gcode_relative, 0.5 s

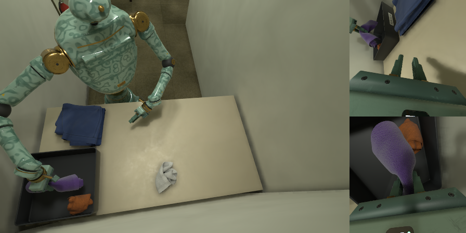R 424 -613 182, 23 -16 -96, 73 -62 28, 23. L 355 -84 112, -8 -85 -52, -15 52 -84, 25. Base. Camera 811 -253 1186, -25 34 -90, 66 74 10

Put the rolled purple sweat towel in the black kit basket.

T1 G91 G1 X31.1 Y-26.6 Z-15.6 A-3.0 B-1.1 C4.7 S19.6
